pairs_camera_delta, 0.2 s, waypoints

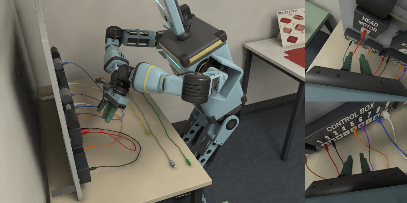R -281 36 1600, -56 74 38, -9 -51 86, 22. L -195 70 1271, -46 87 16, -57 -43 70, 23. Base. Camera 1007, -3 -85 -53

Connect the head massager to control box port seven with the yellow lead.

R: position x=+16 y=-33 z=+48 rotation rx=+0.6 ry=+6.5 rz=+3.7 | L: position x=+29 y=-5 z=+23 rotation rx=-0.4 ry=-6.3 rz=-4.6
